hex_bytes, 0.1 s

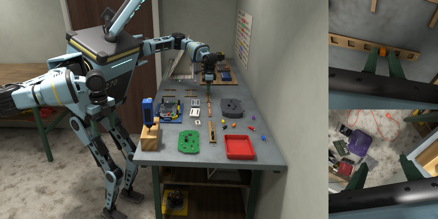R -266 506 863, 1 100 0, 64 0 76, 70. L 260 620 1497, -1 100 0, 11 0 99, 24. Base. Camera 650, -2 44 90, 100 4 0

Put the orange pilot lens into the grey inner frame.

8008008008008008005D1800800800800800800C8C800800800
